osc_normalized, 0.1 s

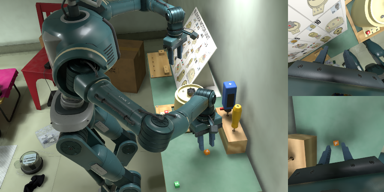R 455 -269 841, 5 -15 -99, -95 -33 0, 34. L 404 126 979, 0 0 -100, -72 -69 0, 50. Base. Camera 217 -1039 1734, 2 78 -63, 99 -8 -7

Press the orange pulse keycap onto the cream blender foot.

[-0.002, -0.008, -0.033, 0.000, 0.000, 0.000, 0.38, 0.000, 0.000, 0.000, 0.000, 0.000, 0.000, 0.09, 0.000, 0.000, 0.000]
